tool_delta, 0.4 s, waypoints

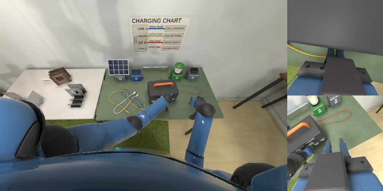R 354 642 371, 20 71 67, 95 3 -32, 28. L 153 847 461, -5 93 36, 99 0 11, 11. Base. Camera 899, 0 84 54, 100 0 0

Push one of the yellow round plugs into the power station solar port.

R501500502500499500500 L507500503499501500489 B500500500
